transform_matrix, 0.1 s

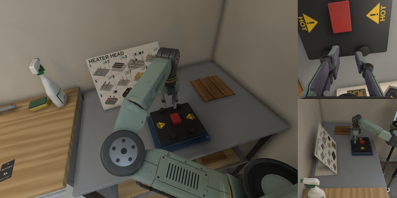R 664 74 953, 0 0 -100, 12 99 0, 34. Base. Camera 211 235 1459, 71 -10 -69, -25 -96 -11
matrix: -0.992 0.124 0.001 0.664 0.124 0.992 -0.002 0.074 -0.001 -0.002 -1.000 0.953; gripper: 0.034
base: 0.000 0.000 0.000

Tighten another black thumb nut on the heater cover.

matrix: -0.925 -0.381 0.002 0.664 -0.381 0.925 -0.002 0.093 -0.001 -0.002 -1.000 0.952
